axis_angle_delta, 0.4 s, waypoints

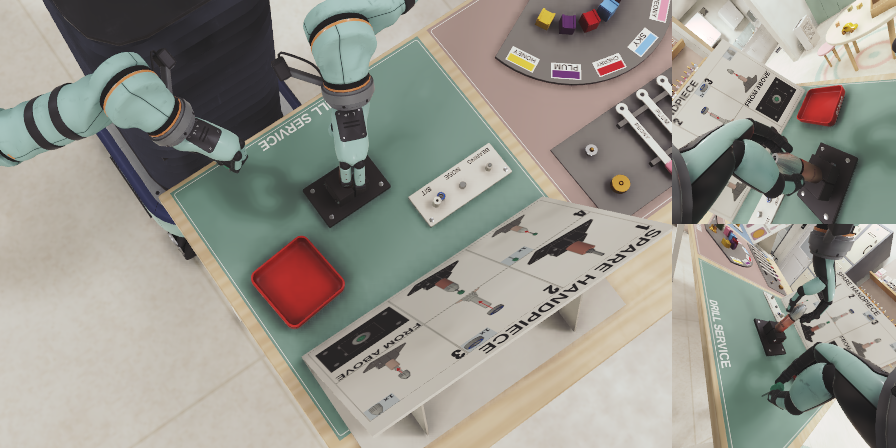R 389 -86 77, 4 3 -100, 83 55 5, 2, tips 13 29 104, 13 49 105, 6 38 53. L 493 41 106, 0 2 -100, -93 38 1, 29, tips 13 -19 104, 20 -60 105, 6 -60 105. Base. Camera 835 -232 1234, -24 18 -95, 58 82 1

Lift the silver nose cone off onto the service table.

right position: 0.0 0.0 0.0; gripper: 0.0; thumb: 0.0 0.7 -0.2; index: 0.1 -0.8 -0.3
left position: 0.1 0.1 0.0; rotation: -0.01 0.01 -1.00 51.3; gripper: 2.8; thumb: 0.0 0.0 0.0; index: 0.0 0.1 0.0; middle: 0.0 0.0 0.0
base: 0.0 0.0 0.0
